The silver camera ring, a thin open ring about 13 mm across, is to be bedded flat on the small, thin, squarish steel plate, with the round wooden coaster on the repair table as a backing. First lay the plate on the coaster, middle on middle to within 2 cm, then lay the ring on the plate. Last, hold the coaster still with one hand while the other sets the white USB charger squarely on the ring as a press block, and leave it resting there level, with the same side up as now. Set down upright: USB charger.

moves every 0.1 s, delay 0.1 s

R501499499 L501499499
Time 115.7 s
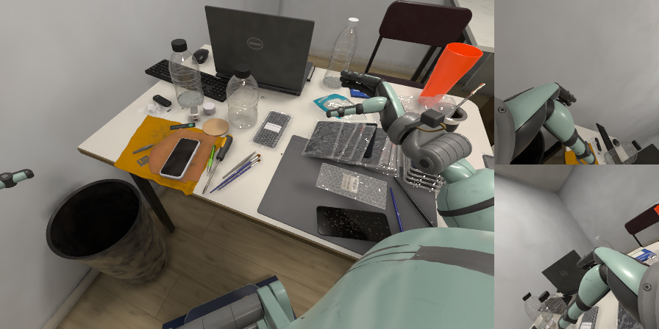C551 R549577363414521546541476588096t515488623i521606624m504606625r487607622e616598247 L397574310536520591593502463096t515512623i521394624m504394625r487393622e420622197

Rm500498500
Ri498500500m500481499r500489501
Ri496500500m500456485r500458494
Ri495500500m502445462r502437467
Rm502460457r503451448
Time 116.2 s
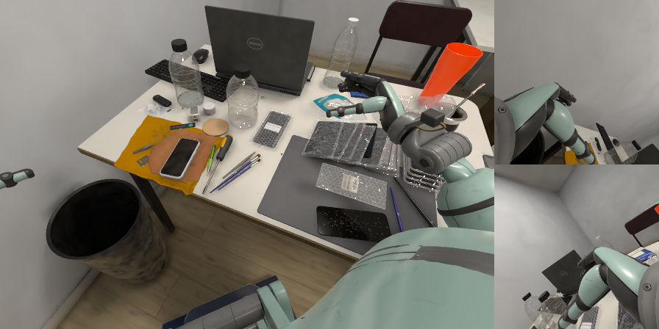C551 R549577364414521546541476588085t515488623i518605624m504571617r487576620e616598247 L398574311536520591593502463096t515512623i521394624m504394625r487393622e420622197

Ri498500500m502484470r502479458
Rm501496488r501497480
Rm500499494r500499493
Ri499500500m500500495r500500495
R493502498500498497500t500503501i500496501
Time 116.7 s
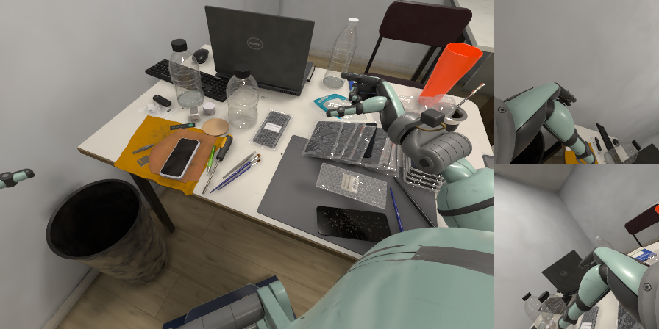C551 R549577364414521546541476588071t515488623i515605624m506543577r490539569e616598247 L398574311536520591593502463096t515512623i521394624m504394625r487393622e420622197

R480505498501496493500t500507502i500493502
R466508498501493489500t500510501i500491501
R457510499501491486500t500511500i500490500
R453512498500490484500t500509499i500490496
R452512498501490483500t500509495i500490491
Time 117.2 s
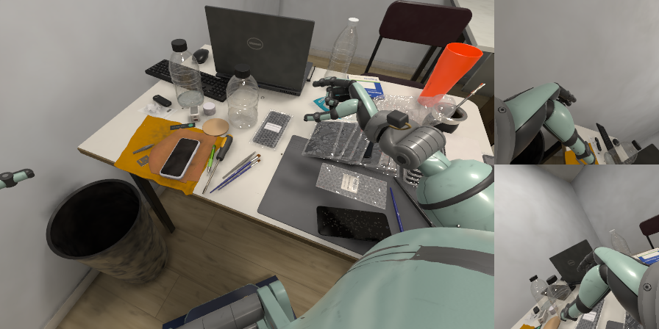C551 R533582363414536537527470591053t515500624i515592625m506544574r490540566e615598256 L398574311536520591593502463096t515512623i521394624m504394625r487393622e420622197

R451512498501489483500t500510488i500490487
R451512498501489483500t501511484i501491486
R451512498500490483500t500509487i501491491
R451512498500490483500t500506493i500497496
R451512498501489483500i500497499
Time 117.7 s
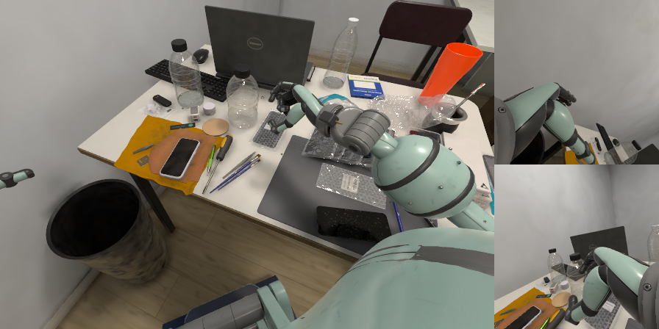C551 R508590362424561522499465594028t516516608i516575608m506544574r490540566e610598278 L398574311536520591593502463096t515512623i521394624m504394625r487393622e420622197

R451513498501489484500t500504499i500497500
R450513498500489484500t500503499i500497499
R449513497500490483500t501508499i501493498m500500497r500500497
R449513497501490483500t501501500i500499500m500499500r500501500
R449513497501489484500t500501500i500497500m500499500r500501500
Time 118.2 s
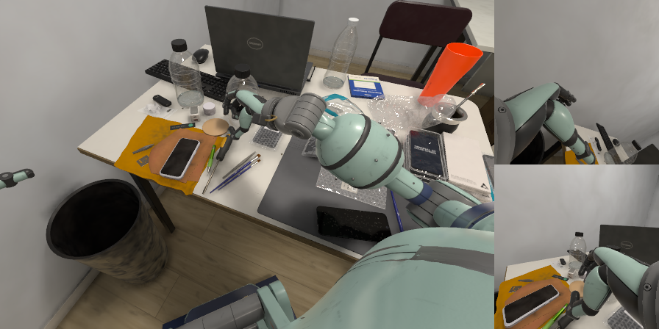C551 R482598361442581510472468591018t516523606i517570606m506544573r490540565e591599301 L398574310536520591593502463096t515512623i521394624m504394625r487393622e420622197

R449513498500489484500t500498500i499503501m500500502r500500502
R449513498500490484500 L500499498
R449514497501490484500t500499501e442487527
R449515497501490484500
R450515497501490484500
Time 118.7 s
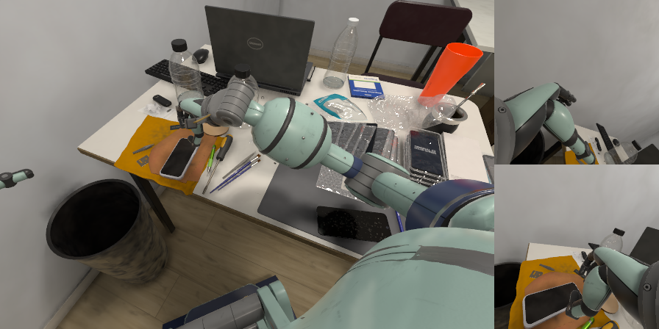C551 R456606360467594502447480582021t516522606i517572607m506544574r490540566e564597317 L398574310536520591593501463096t515512623i521394624m504394625r487393622e420622197

R450516497501490484500
R453517497501490484500
R457518497501491485500
R466517497501493489500
R478515497500495493500
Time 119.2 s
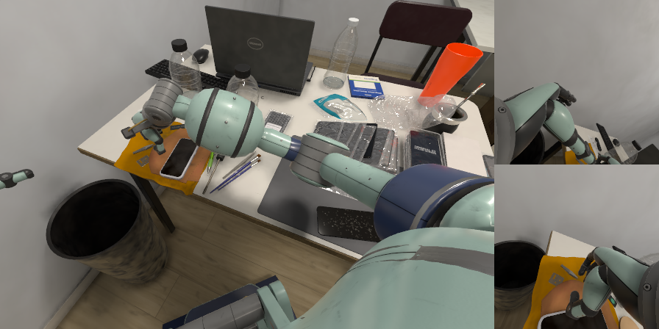C551 R433616359495600500430497571021t516522607i517572607m506544574r490540566e534588323 L398574310536520591593501463096t515512623i521394624m504394625r487393622e420622197

R489511498500498497500
R495505499501499499500
R499502499
hold
hold
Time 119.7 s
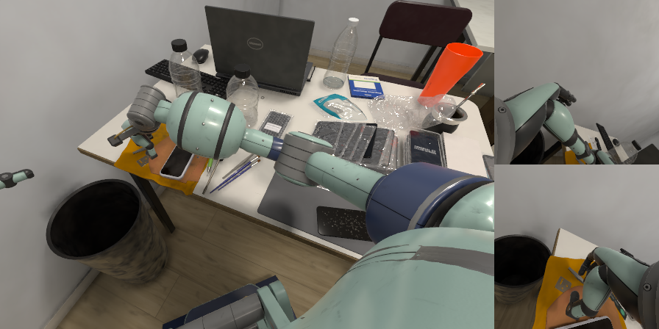C551 R428620359500600500427500569021t516522607i517572607m506544574r490540566e526586321 L398574310536520591593502463096t515512623i521394624m504394625r487393622e420622197

hold
hold
hold
R501498497
hold
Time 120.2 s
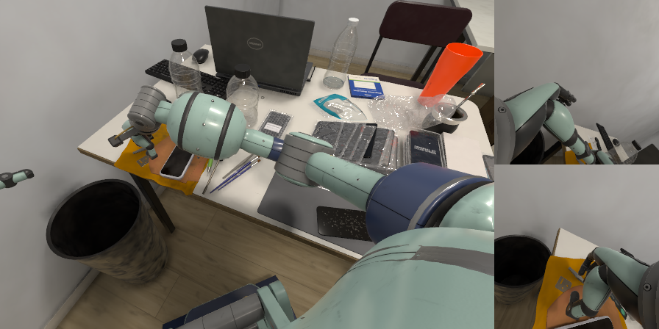C551 R428620359500600500427500569021t516522607i517572607m506544574r490540566e526586321 L398574310536520591593502463096t515512623i521394624m504394625r487393622e420622197

R501498498
hold
L500500499
hold
R497503497
R490511494499500500500
R488517493
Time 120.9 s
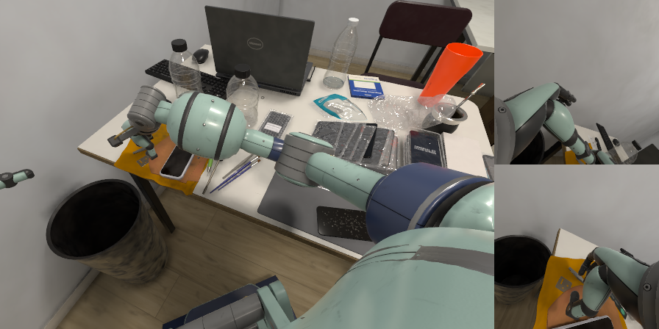C551 R428621359500600501428500569021t516522607i517572607m506544574r490540566e526586321 L397574310536520591593502463096t515512623i521394624m504394625r487393622e420622197

R492517495
R497514497
R499512498
R500509498
R501507498
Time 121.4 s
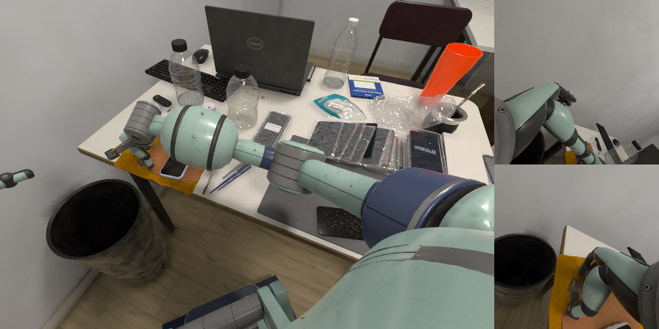C551 R424629357500600499428501569021t516522607i517572607m506544574r490540566e522588318 L397574310536520591593502463096t515512623i521394624m504394625r487393622e420622197

R501503499
R501502499
hold
Ri500500501
hold
Rt501504500i500497501
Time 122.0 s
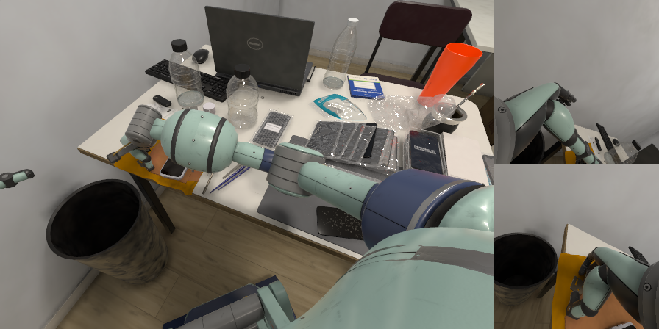C551 R423630357500600500427500569021t516522606i517572607m506544574r490540566e522589318 L397574310536520591593502463096t515512623i521394624m504394625r487393622e420622197

R501501499t501505500i501496501
Ri501495500
Ri500495500
Ri500495500
Rt500498500i500499500
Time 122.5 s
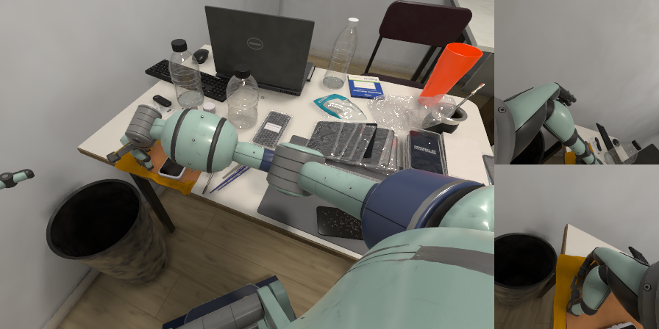C551 R423630357500600500427500569014t517526606i517567607m506544574r490540566e522589318 L397574310536520591593502463096t515512623i521394624m504394625r487393622e420622197

Rt500502499i500497499m500500498r500500498
Rt500504499i500496499m500500497r500500497
Rm500500497r500500497
R501500498i501495499m500500497r500500497
R500499497m500500497r500500497
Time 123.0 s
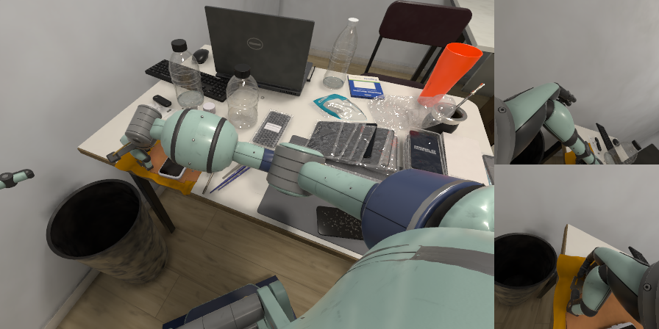C551 R423630357500600500427500569014t517526607i517566608m506544571r490540563e522589318 L397574310536520591593502463096t515512623i521394624m504394625r487393622e420622197

R498496495m500500497r500500497
R496493493
R495489493t501504498m500500497r500501497
R496484494
R498483496e493489505
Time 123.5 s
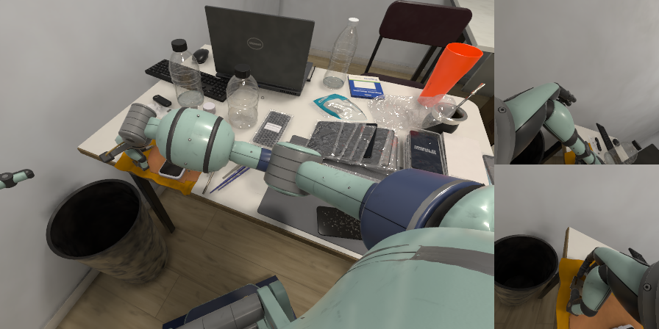C551 R422627355500600500428500569014t518526607i518566608m506544567r490541559e521588317 L397574310536520591593502463096t515512623i521394624m504394625r487393622e420622197

R500489498m500501498r500501499e495491504
R502496499
hold
hold
R505491502504501503500
R511483505508503507500
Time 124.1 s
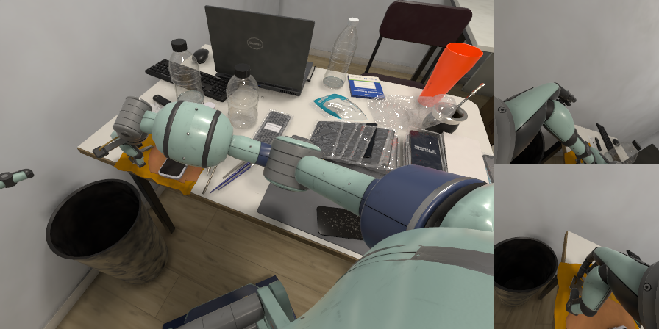C551 R421624355500600500428500569014t518526607i518566608m506545564r490542557e520586319 L397574310536520591593502463096t515512623i521394624m504394625r487393622e420622197

R517481509511504510500
R521484511512504512500
R524486513512504512500
R527488516512505512500
R532490521511506512500
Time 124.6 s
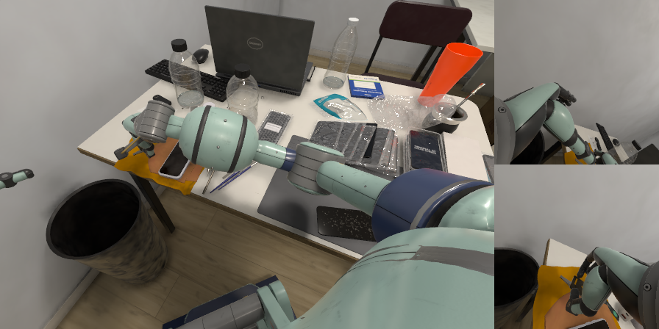C551 R429616361483597518434475571014t518526607i518566608m506545564r490542557e534592320 L397574310536520591593502463096t515512623i521394624m504394625r487393622e420622197

R537493525509507511500
R540495529504507507500e532502501
R540498532499507503500e525493506
R538502533493507498500e516486511
R534505530489507494500
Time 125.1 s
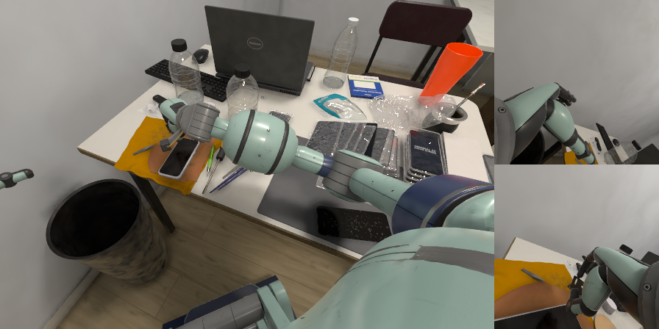C551 R447612375472591531448458575014t518526607i518566608m506545564r490542557e553595319 L397574310536520591593502463096t515512623i521394624m504394625r487393622e420622197

R528506526487506491500
R524507523486506489500
R521510519486505488500
R518511516487504489500
R515511510490503491500
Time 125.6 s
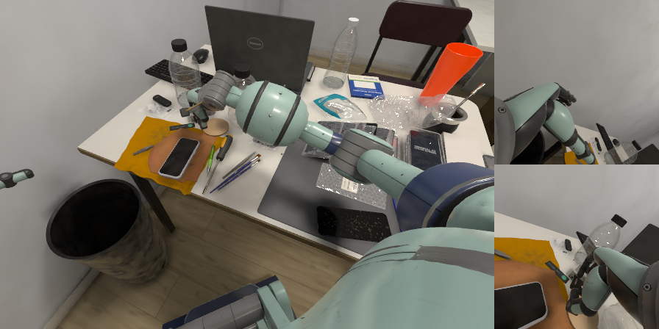C551 R462617389490599512453485587014t518526607i518566608m506545564r490542557e554587325 L397574310536520591593502463096t515512623i521394624m504394625r487393622e420622197

R512510505493503494500
R507508501496501497500
R504504500498501498500
hold
hold
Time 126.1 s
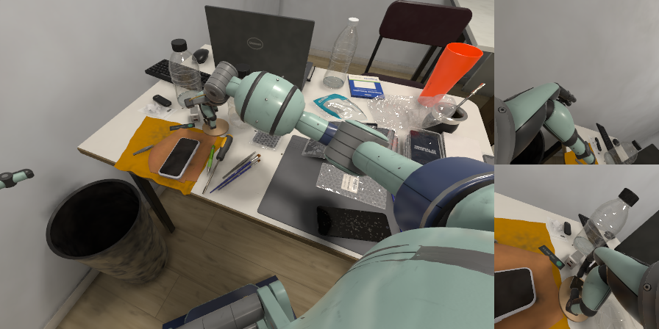C551 R468622392500600500455500589014t518526607i518566608m506545564r490542557e551584327 L397574310536520591593502463096t515512623i521394624m504394625r487393622e420622197

hold
R508504495
R514509492501499501500
R513512492
R507511495
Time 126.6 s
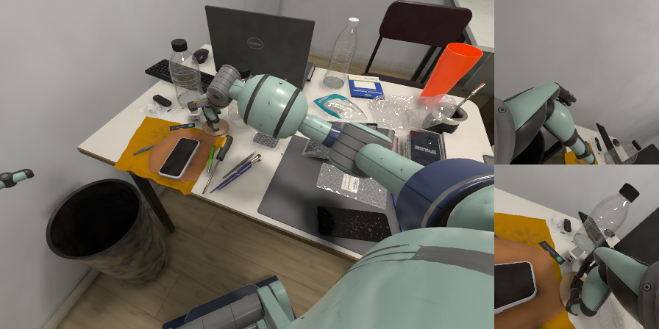C551 R471624390500600500455500589014t518526607i518566608m506545564r490542557e555585326 L398574310536520591593501463096t515512623i521394624m504394625r487393622e420622197

R502510497
R501507499
R501503498
hold
hold
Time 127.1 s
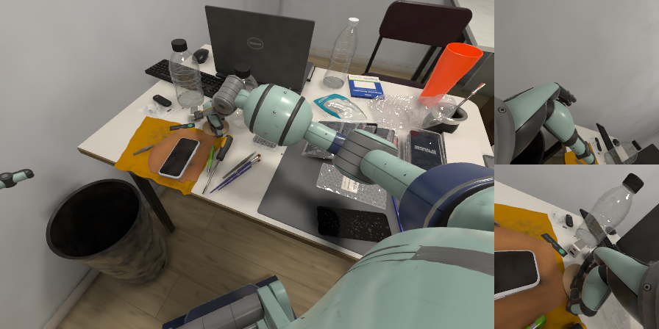C551 R472629389499600501455499589014t518526607i518566608m506545564r490542557e557587325 L397574310536520591593502463096t515512623i521394624m504394625r487393622e420622197

hold
hold
hold
R500499499t499503499
R500498499t499501499i500498499
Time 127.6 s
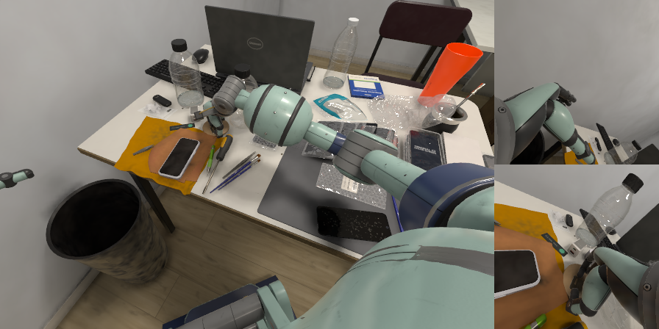C551 R472629389499600501455499589014t518526607i518566608m506545564r490542557e557588325 L397574310536520591593502463096t515512623i521394624m504394625r487393622e420622197

Rt500499500i500501500
hold
Ri500501500
Rt500497500i500504500m500500502r500499502
Rt499497500i499504500m500499504r500499504
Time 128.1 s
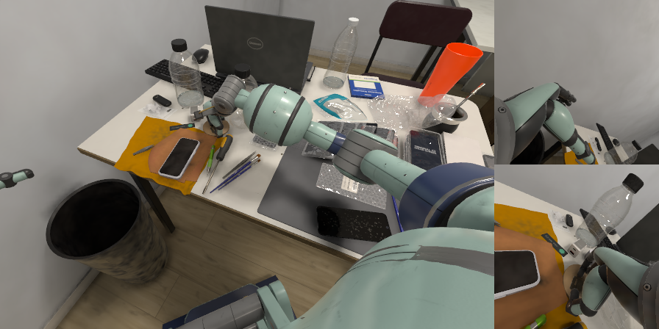C551 R472628389500600500455499589016t518525607i518567608m506545564r490542557e557587325 L397574310536520591593502463096t515512623i521394624m504394625r487393622e420622197

Rt499498500m500500506r500499505
R501498498t499503500i500497500m500499508r500499507
R501493496t500506500i501494500r500499505
R502487492502500500500
R506481485507499501500i500497499e510498500
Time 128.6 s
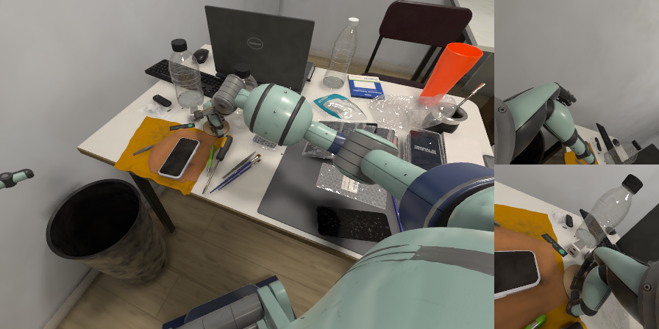C551 R472628389500600500455499589015t517525607i517568608m506543573r490540566e557587325 L397574310536520591593502463096t515512623i521394624m504394625r487393622e420622197

R511478478512497502500
R519475474516496503500t500501500
R525473474518496504500t500498499i500498499
R533472477519496503500t500501499i501495499m500500497r500500497
R538471482519496502500t500501500i500500501m500501500r500501500
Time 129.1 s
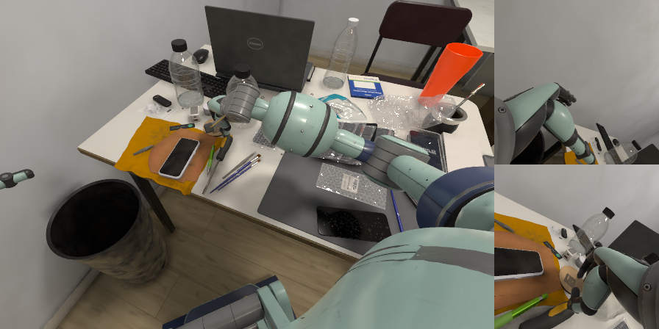C551 R479616380495597523451478584010t517529607i518564607m506543574r490540566e573589321 L397574310536520591593502463096t515512623i521394624m504394625r487393622e420622197

R544469490517495501500t500502500i500499500r500501500
R547469499515495500500i499502500m500500502r500500502
R547471511512496498500i500501500e542471491
R545474521508496497500
R541478532503496495500
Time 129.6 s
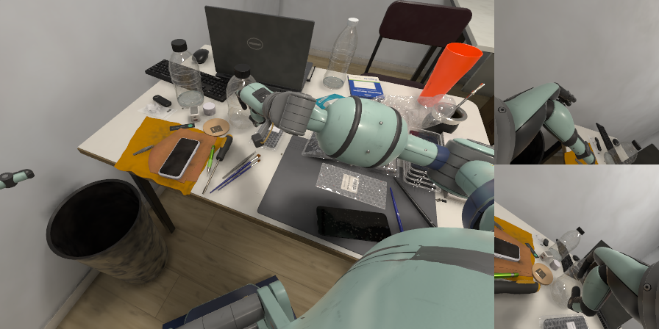C551 R501600378491587549445454570008t517530606i518564607m506543574r490540566e599580312 L397574310536520591593502463096t515512623i521394624m504394625r487393622e420622197

R536482541499496494500
R529488548495496492500
R521493552491496491500
R511498553488496490500
R504502552487496490500
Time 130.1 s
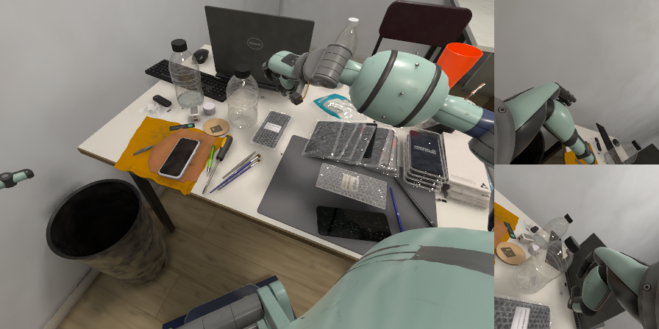C551 R518593400498589545435465567008t517530606i518564608m506543574r490540566e605565315 L397574310536520591593502463096t515512623i521394624m504394625r487393622e420622197

R498505545486496491500
R494507538487496492500
R491508531488497493500
R490508526490497494500
R491506519493498495500
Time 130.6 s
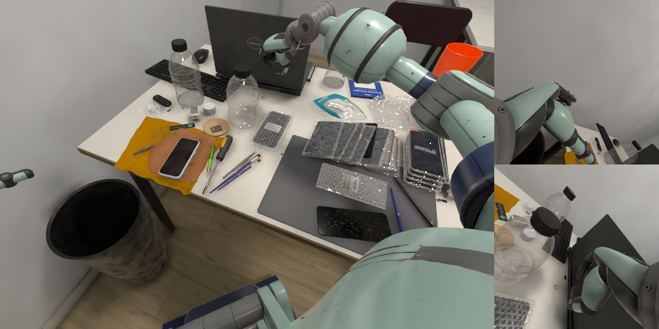C551 R518596423510597523427492567008t517530606i518564608m506543574r490540566e582560330 L397574310536520591593502463096t515512623i521394624m504394625r487393622e420622197

R495504509496499497500
R498501501
hold
hold
hold
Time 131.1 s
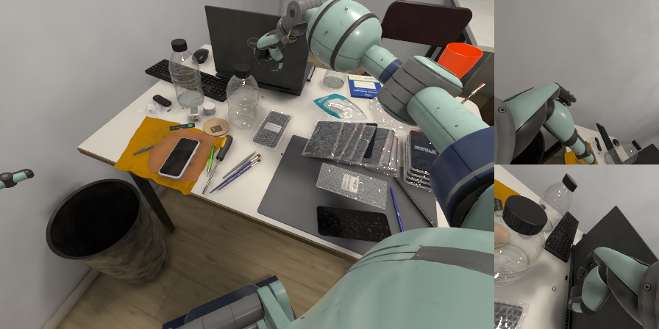C551 R515598429514598515425500566008t517530606i518564608m506543574r490540566e571558335 L397574310536520591593502463096t515512623i521394624m504394625r487393622e420622197

hold
R501499498
R501500498 L500500498
R501505497e484503504 L500505498e497506508
R500513497e485512504 L500513498e497515509
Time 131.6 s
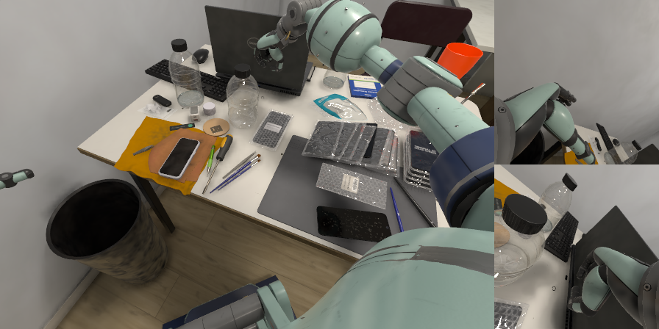C551 R516598429514598516425500566008t517530606i518564608m506543574r490540566e571558335 L397574310536520591593502463096t515512623i521394624m504394625r487393622e420622196

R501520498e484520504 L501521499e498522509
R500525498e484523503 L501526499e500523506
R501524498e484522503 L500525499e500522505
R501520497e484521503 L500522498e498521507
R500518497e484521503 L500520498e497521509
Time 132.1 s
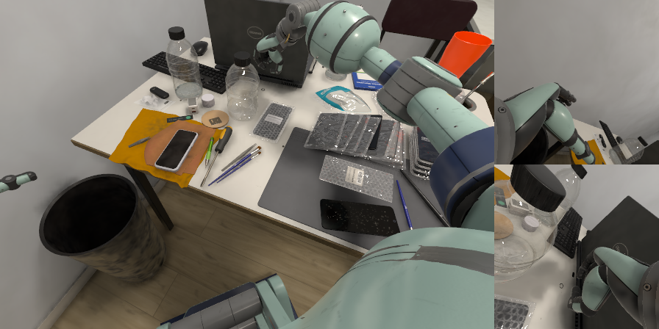C551 R516600429514598516425500566008t517530606i518564608m506543574r490540566e571558335 L398576310536520591593501463096t515512623i521394624m504394625r487393622e421622195

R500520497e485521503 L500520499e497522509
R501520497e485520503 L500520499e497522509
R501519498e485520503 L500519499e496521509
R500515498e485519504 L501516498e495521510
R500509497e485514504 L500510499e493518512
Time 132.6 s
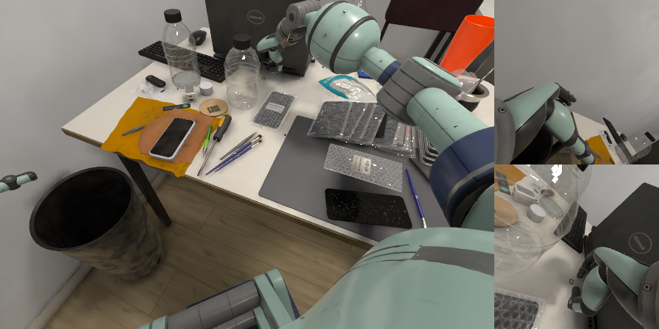C551 R516600429514598516425500566008t517530606i518564608m506543574r490540566e570558335 L397576311536520591593501463096t515512623i521394624m504394625r487393622e421622196

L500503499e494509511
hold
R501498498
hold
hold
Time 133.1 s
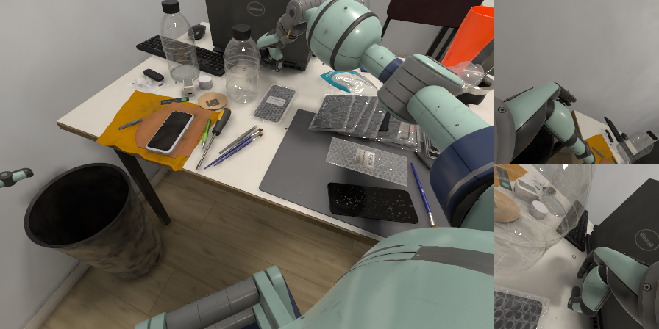C551 R515598429514598516425500566008t517530606i518564608m506543574r490540566e570557335 L397574311536520591593502463096t515512623i521394624m504394625r487393622e419622197

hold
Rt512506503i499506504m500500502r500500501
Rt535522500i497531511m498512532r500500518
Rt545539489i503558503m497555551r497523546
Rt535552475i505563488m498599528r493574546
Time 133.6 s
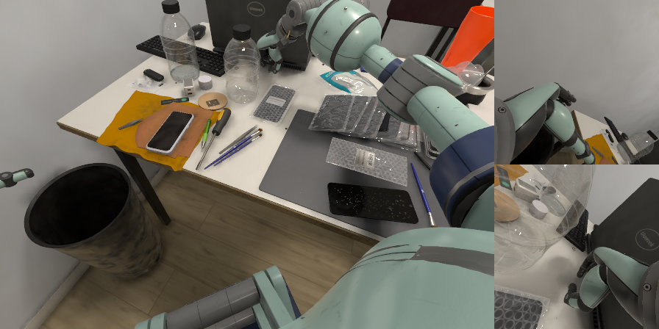C551 R515598429514598516425500566007t532537610i516575614m506543584r490539572e570557335 L397574311536520591593502463096t515512623i521394624m504394625r487393622e419622197

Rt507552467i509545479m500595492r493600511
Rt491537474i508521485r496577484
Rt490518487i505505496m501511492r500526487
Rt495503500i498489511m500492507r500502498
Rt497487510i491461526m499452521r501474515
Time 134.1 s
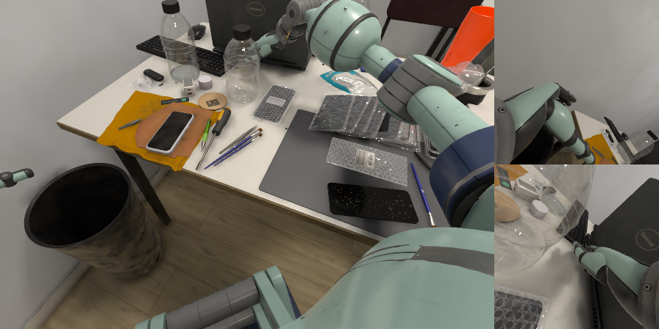C551 R515599429514598516425500566029t560602574i526641599m504650605r483639603e570557335 L397574311536520591593502463096t515512623i521394624m504394625r487393622e419622197

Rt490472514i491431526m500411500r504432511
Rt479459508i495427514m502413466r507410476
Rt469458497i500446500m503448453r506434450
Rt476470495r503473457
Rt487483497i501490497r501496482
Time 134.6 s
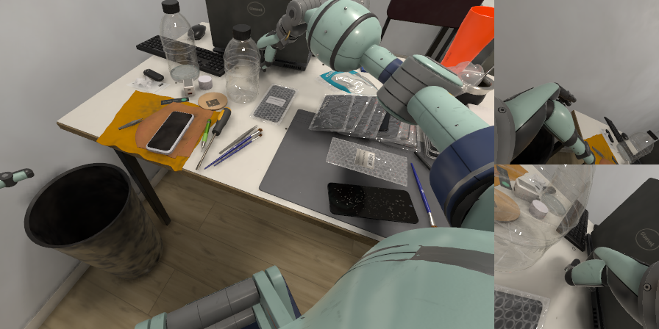C551 R515599429514598516425500566000t536562586i516558627m505547588r489544588e570557335 L397574311536520591593502463096t515512623i521394624m504394625r487393622e419622197

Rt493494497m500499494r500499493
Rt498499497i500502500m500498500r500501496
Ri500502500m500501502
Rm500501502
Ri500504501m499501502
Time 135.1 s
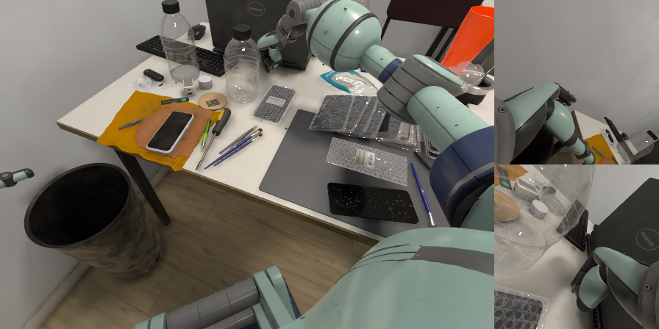C551 R515599429514598516425500566000t523545581i517550625m506543578r490540567e570557335 L397574311536520591593502463096t515512623i521394624m504394625r487393622e419622197

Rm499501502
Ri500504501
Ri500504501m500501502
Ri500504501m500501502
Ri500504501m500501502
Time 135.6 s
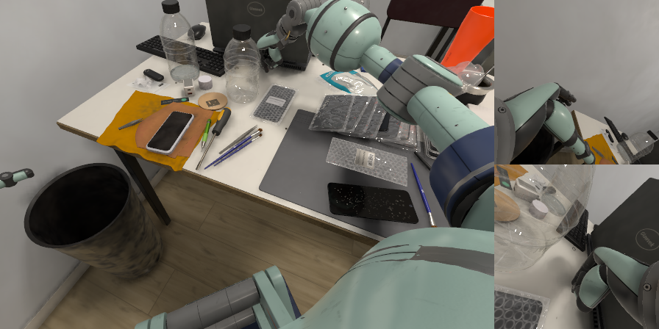C551 R515599429514598516425500566000t523545581i517555626m505545581r490540567e570557335 L397574311536520591593502463096t515512623i521394624m504394625r487393622e419622197

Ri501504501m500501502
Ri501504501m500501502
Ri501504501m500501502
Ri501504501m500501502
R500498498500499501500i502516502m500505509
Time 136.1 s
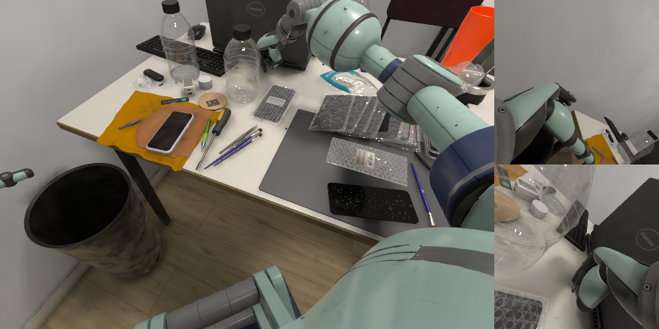C551 R515599429514598516425500566000t523545581i518562628m505547584r490540567e570557335 L397574311536520591593502463096t515512623i521394624m504394625r487393622e419622197

R496497499501498505500i501516501m500506508
R490497499503496510500i501516500m500506508
R487497500504495514500i500511499m500507508
R486496501504494516500m500508508
R485498501504494517500i500510499m500509507
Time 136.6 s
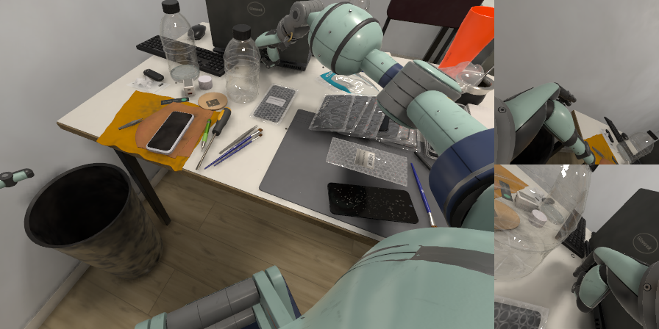C551 R511598430501598519422488562006t523545581i520579629m505554596r490540567e571560335 L397574311536520591593502463096t515512623i521394624m504394625r487393622e419622197

R484501500504494516500i501510499m499509507
R487505500504495513500i501510499m500510506
R491506500503497510500i501511498m500511506
R496505499502498506500i500511497m500511505
R498502498501499503500i500511497m500512504
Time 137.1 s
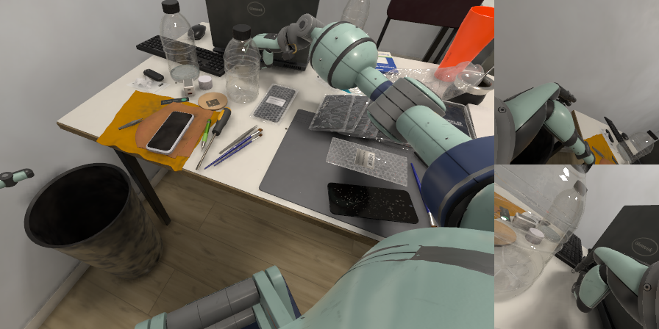C551 R503599432474594524423465553020t523545581i521592628m505570607r490540567e568567333 L397574311536520591593501463096t515512623i521394624m504394625r487393622e419622197

R500499497i500510497m500509504
Ri501510497m500506504
Rm500504503
Rm499504503
R500499498m499504503
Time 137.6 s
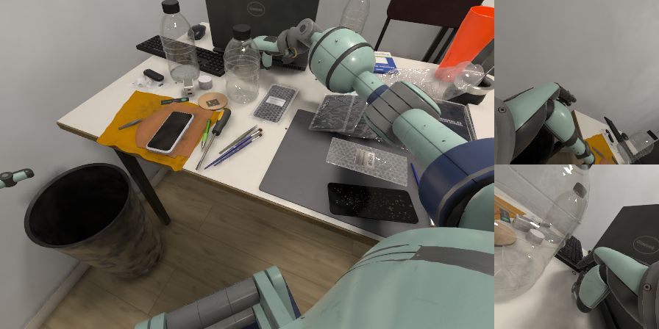C551 R502600432472593524423463552032t523545581i521602625m505583614r490540567e568568333 L397574311536520591593502463096t515512623i521394624m504394625r487393622e419622197

R496503500m500504503
R491507502m500504503
R491508501500500501500m500504503
R495508499i500502499m500504503
R500506497m500504502
